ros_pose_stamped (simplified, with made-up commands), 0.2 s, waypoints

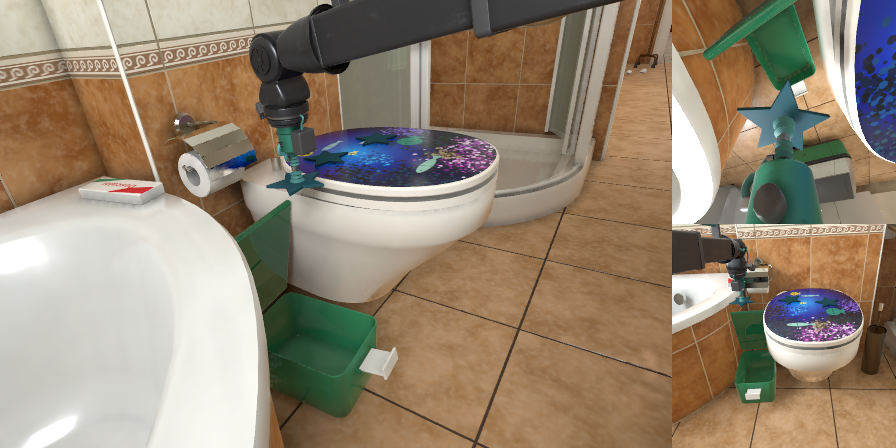R 115 839 486, 0 0 -100, 99 -17 0, 0. Camera -355 414 735, 70 53 -47, 56 -82 -9
pose: {position: {x: 0.1145, y: 0.8386, z: 0.4865}, orientation: {x: 0.763, y: 0.646, z: 0.000, w: 0.001}}
gripper: {position: 0.0000}

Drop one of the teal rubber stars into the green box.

pose: {position: {x: 0.1145, y: 0.8387, z: 0.4633}, orientation: {x: 0.763, y: 0.646, z: 0.000, w: 0.000}}
